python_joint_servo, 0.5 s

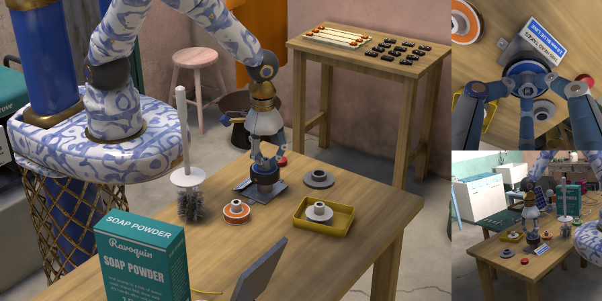R joints 18 33 42 120 -34 39 -47, 432 121 920, 0 1 -100, -8 100 1, 18, tips 0 -15 146, 15 9 146, -16 9 146. Torso joints 573. Base. Camera 1116 -973 1715, -51 70 -51, 82 57 -5
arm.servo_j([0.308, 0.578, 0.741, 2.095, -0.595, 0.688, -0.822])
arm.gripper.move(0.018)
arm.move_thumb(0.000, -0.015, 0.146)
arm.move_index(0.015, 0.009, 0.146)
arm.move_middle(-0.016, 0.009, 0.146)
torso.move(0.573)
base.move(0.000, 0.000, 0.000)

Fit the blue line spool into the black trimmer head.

arm.servo_j([0.302, 0.583, 0.733, 2.098, -0.602, 0.679, -0.816])
arm.gripper.move(0.024)
arm.move_thumb(0.000, -0.019, 0.147)
arm.move_index(0.018, 0.011, 0.147)
arm.move_middle(-0.019, 0.011, 0.147)
